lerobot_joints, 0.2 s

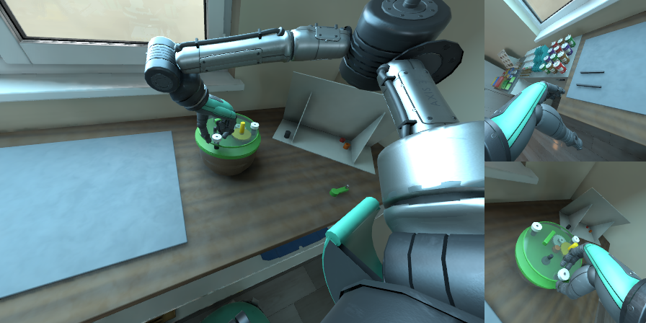R joints 130 40 -117 106 85 -108 142, 504 -236 157, 1 -4 -100, 10 -99 4, 31, tips 15 24 124, 24 69 125, 7 70 125, -10 40 62, -22 40 57. L joints 13 54 38 135 49 -116 37, 389 429 212, 0 0 -100, -86 -51 0, 96, tips 15 12 123, 21 -106 124, 4 -106 125, -13 -107 122, -28 -104 102. Torso joints 181. Base. Head -35 35. Camera 161 -50 448, 54 -47 -70, -56 -82 12
{"right_j1.pos": 130.1, "right_j2.pos": 39.8, "right_j3.pos": -117.4, "right_j4.pos": 106.4, "right_j5.pos": 84.9, "right_j6.pos": -108.0, "right_j7.pos": 142.3, "right_grip.pos": 32, "right_thumb_x.pos": 14.9, "right_thumb_y.pos": 24.0, "right_thumb_z.pos": 124.4, "right_index_x.pos": 23.6, "right_index_y.pos": 69.3, "right_index_z.pos": 125.1, "right_middle_x.pos": 6.5, "right_middle_y.pos": 69.9, "right_middle_z.pos": 125.4, "right_ring_x.pos": -10.2, "right_ring_y.pos": 40.5, "right_ring_z.pos": 61.6, "right_little_x.pos": -21.9, "right_little_y.pos": 39.9, "right_little_z.pos": 56.7, "left_j1.pos": 12.9, "left_j2.pos": 53.7, "left_j3.pos": 37.6, "left_j4.pos": 134.8, "left_j5.pos": 49.2, "left_j6.pos": -115.5, "left_j7.pos": 37.4, "left_grip.pos": 100, "left_thumb_x.pos": 15.1, "left_thumb_y.pos": 12.0, "left_thumb_z.pos": 123.1, "left_index_x.pos": 21.1, "left_index_y.pos": -105.7, "left_index_z.pos": 124.2, "left_middle_x.pos": 4.0, "left_middle_y.pos": -106.2, "left_middle_z.pos": 125.3, "left_ring_x.pos": -12.5, "left_ring_y.pos": -106.9, "left_ring_z.pos": 121.5, "left_little_x.pos": -28.1, "left_little_y.pos": -104.4, "left_little_z.pos": 102.2, "t1.pos": 181.0, "forward.pos": 0.0, "left.pos": 0.0, "turn_left.pos": 0.0, "pan.pos": -34.6, "tilt.pos": 34.9}

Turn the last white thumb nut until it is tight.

{"right_j1.pos": 132.9, "right_j2.pos": 45.9, "right_j3.pos": -118.7, "right_j4.pos": 115.2, "right_j5.pos": 76.2, "right_j6.pos": -100.7, "right_j7.pos": 127.9, "right_grip.pos": 32, "right_thumb_x.pos": 15.0, "right_thumb_y.pos": 23.7, "right_thumb_z.pos": 124.4, "right_index_x.pos": 23.5, "right_index_y.pos": 69.0, "right_index_z.pos": 125.1, "right_middle_x.pos": 6.5, "right_middle_y.pos": 69.7, "right_middle_z.pos": 125.5, "right_ring_x.pos": -10.0, "right_ring_y.pos": 40.4, "right_ring_z.pos": 62.7, "right_little_x.pos": -21.6, "right_little_y.pos": 39.6, "right_little_z.pos": 58.4, "left_j1.pos": 12.7, "left_j2.pos": 53.6, "left_j3.pos": 37.5, "left_j4.pos": 134.9, "left_j5.pos": 49.0, "left_j6.pos": -115.4, "left_j7.pos": 37.4, "left_grip.pos": 100, "left_thumb_x.pos": 15.1, "left_thumb_y.pos": 12.0, "left_thumb_z.pos": 123.1, "left_index_x.pos": 21.1, "left_index_y.pos": -105.7, "left_index_z.pos": 124.2, "left_middle_x.pos": 4.0, "left_middle_y.pos": -106.2, "left_middle_z.pos": 125.3, "left_ring_x.pos": -12.5, "left_ring_y.pos": -106.9, "left_ring_z.pos": 121.5, "left_little_x.pos": -28.1, "left_little_y.pos": -104.4, "left_little_z.pos": 102.2, "t1.pos": 182.1, "forward.pos": 0.0, "left.pos": 0.0, "turn_left.pos": 0.0, "pan.pos": -34.7, "tilt.pos": 34.9}
